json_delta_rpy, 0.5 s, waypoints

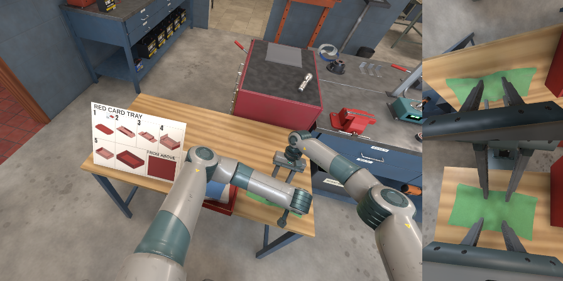R 678 -73 824, -32 -1 -95, 6 100 -3, 52. L 594 -67 822, 39 1 -92, 6 100 4, 52. Base. Camera 167 178 1650, 62 12 -78, 29 -95 8

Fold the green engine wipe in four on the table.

{"right": {"position": {"x": -1.9, "y": -0.6, "z": -9.5}, "rotation": {"roll": -0.4, "pitch": 0.2, "yaw": -1.4}}, "left": {"position": {"x": -1.3, "y": 1.4, "z": -7.1}, "rotation": {"roll": 0.6, "pitch": -0.3, "yaw": -1.0}}, "base": {"forward": -0.1, "left": 0.0, "turn_left": 0.0}}
